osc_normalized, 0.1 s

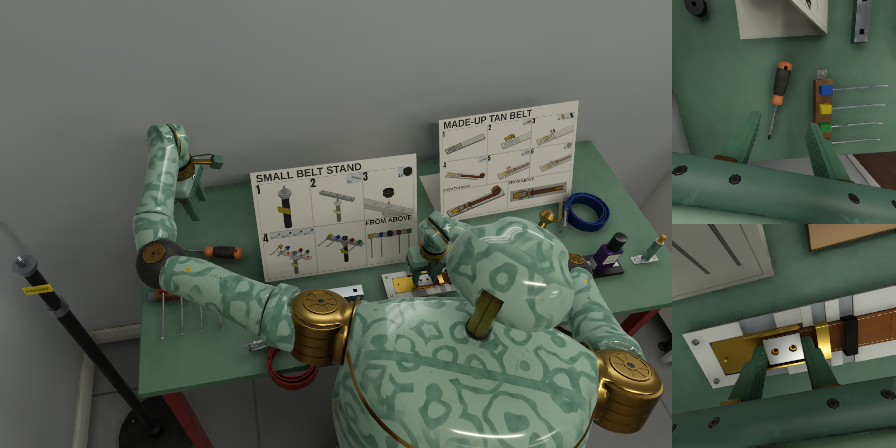R 434 47 31, 1 0 -100, 40 -92 0, 39. L 388 621 214, 2 -14 -99, -99 -12 0, 52. Base. Camera -340 147 1188, 61 11 -79, 21 -98 3

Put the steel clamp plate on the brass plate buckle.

[-0.004, -0.008, 0.000, 0.000, 0.000, 0.000, 0.36, 0.000, 0.000, 0.000, 0.000, 0.000, 0.000, 0.06, 0.000, 0.000, 0.000]
